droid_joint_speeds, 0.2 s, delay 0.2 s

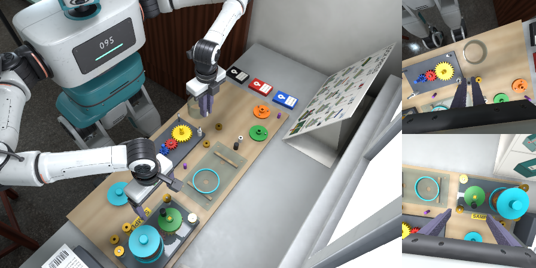R joints 96 35 -96 89 -86 87 -132, 511 -176 106, 1 0 -100, 8 -100 0, 106. L joints 103 43 -100 117 -83 85 -113, 397 162 116, 1 0 -100, 9 100 0, 14. Torso joints 307. Base. Camera 820 -324 909, -38 42 -82, 73 68 0

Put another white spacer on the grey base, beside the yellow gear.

[0.00, 0.00, 0.00, 0.00, 0.00, 0.00, 0.00, 0.17, -0.05, -0.28, 0.07, 0.46, -0.05, -0.10, 0.52, 1.00, 0.000, 0.000, 0.000, 0.00]
